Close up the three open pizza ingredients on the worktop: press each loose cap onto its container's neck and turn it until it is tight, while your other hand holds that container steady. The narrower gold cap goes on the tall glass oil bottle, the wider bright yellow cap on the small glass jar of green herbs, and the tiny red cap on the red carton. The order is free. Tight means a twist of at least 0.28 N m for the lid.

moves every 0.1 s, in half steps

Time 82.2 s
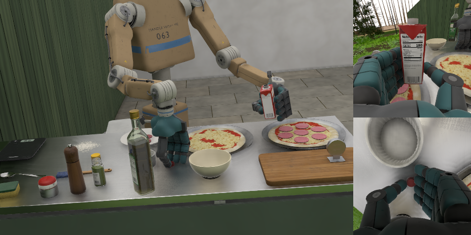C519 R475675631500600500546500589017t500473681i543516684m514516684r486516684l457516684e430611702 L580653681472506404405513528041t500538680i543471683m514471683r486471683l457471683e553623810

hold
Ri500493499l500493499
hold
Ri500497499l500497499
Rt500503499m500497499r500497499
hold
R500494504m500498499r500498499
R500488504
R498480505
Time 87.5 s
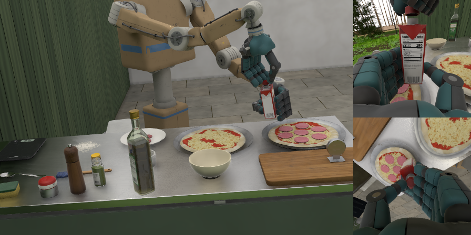C519 R574618679515599503429509570016t500473680i543515684m514515684r486515684l457515684e495577718 L581653681472506404405513528041t500538680i543471683m514471683r486471683l457471683e552624810

hold
hold
hold
R496498506
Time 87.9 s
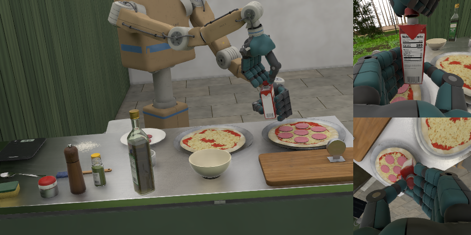C519 R575619678515599502429509570016t500473680i543515684m514515684r486515684l457515684e495577718 L581653681472506404405513528041t500538680i543471683m514471683r486471683l457471683e552624810

R496504506
R496508506
R496508506
R495506504
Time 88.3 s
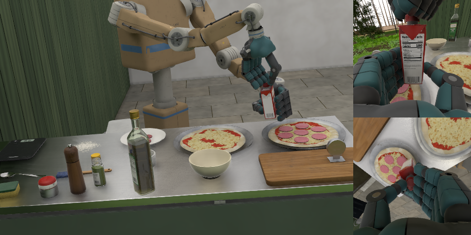C519 R575621679515599502429509570015t500473680i543515684m514515684r486515684l457515684e495578719 L581653681473506404405513528041t500538680i543471683m514471683r486471683l457471683e552624810

R495508504t500503499
R495508504
R493494505 L495492504
hold
